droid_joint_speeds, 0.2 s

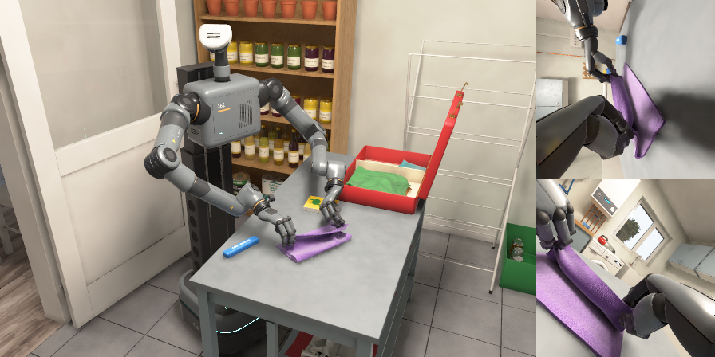R joints 56 57 -103 107 -24 -63 123, 575 -120 843, 50 1 -87, 87 4 50, 0, tips 16 43 121, 25 59 125, 6 59 124, -13 52 121. L joints 19 41 -40 104 51 -31 -65, 614 94 845, 72 -6 -69, 1 100 -8, 0, tips 14 -47 120, 24 -50 123, 6 -58 125, -13 -49 121. Torso joints 673. Base. Camera 1565 -1035 1748, -69 58 -44, 65 76 -2

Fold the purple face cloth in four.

[0.00, 0.00, 0.00, 0.01, 0.00, -0.01, 0.00, 1.00, -0.013, -0.084, 0.040, 0.007, 0.057, 0.023, 0.000, 0.023, 0.009, -0.002, 0.023, 0.000, -0.27, -0.04, 0.08, 0.19, -0.40, 0.21, 0.03, 1.00, 0.000, 0.000, 0.000, 0.000, 0.000, 0.000, 0.000, 0.000, 0.000, 0.000, 0.000, 0.000, 0.000, 0.000, 0.000, 0.00]
